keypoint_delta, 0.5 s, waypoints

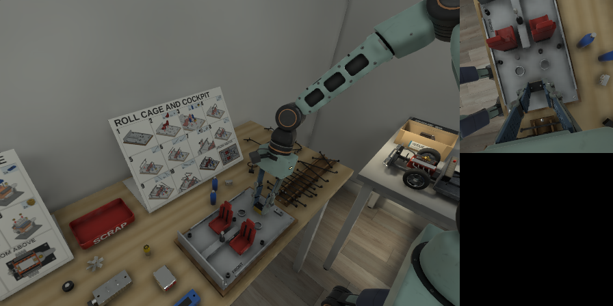R 116 546 499, -18 97 -18, -71 0 71, 29. Base. Camera 596, 2 59 81, 100 -4 0

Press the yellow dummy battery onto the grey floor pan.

R500506500479500520521500479 B500500500
